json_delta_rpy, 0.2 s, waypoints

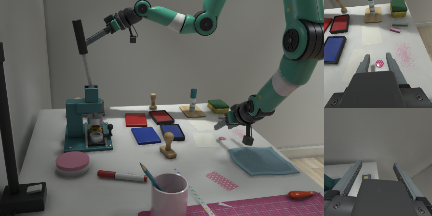R 535 -200 282, 84 0 -54, 0 -100 0, 80. L 38 37 49, 18 -77 -61, -97 -23 0, 40. Base. Camera 318 1036 491, -6 -93 -35, -100 4 5

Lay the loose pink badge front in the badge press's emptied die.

{"right": {"position": {"x": 0.0, "y": -0.1, "z": 0.0}}, "left": {"position": {"x": -1.0, "y": -0.1, "z": -29.0}, "rotation": {"roll": 0.2, "pitch": 0.0, "yaw": -0.2}}}
